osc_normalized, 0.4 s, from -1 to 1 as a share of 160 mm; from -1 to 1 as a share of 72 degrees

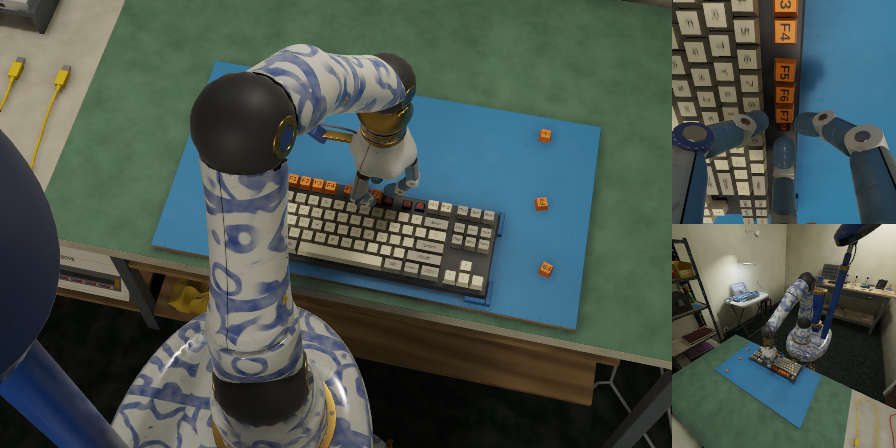R 418 -67 926, 0 0 -100, 87 -49 -1, 19, tips 0 -23 147, 16 9 147, -9 5 145. Base. Camera -254 -189 2132, 44 13 -89, 22 -97 -3

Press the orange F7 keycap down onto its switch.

[0.000, 0.001, 0.008, 0.000, 0.000, 0.000, 0.72, 0.000, 0.009, 0.001, -0.006, 0.001, 0.000, -0.006, 0.003, 0.001, 0.000, 0.000, 0.000]
